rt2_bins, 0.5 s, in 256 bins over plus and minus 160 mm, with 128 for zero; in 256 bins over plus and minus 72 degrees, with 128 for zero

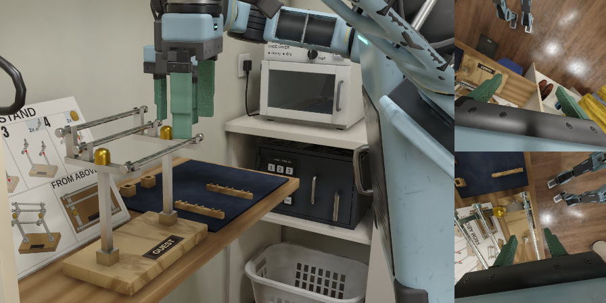R 420 -67 275, 0 1 -100, -96 28 0, 55. L 321 206 334, 0 0 -100, 0 100 0, 110. Base. Camera 181 787 462, 16 -95 -28, -98 -17 2

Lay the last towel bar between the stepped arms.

0 125 118 135 128 128 128 117 128 128 128 128 128 128 0 128 128 128
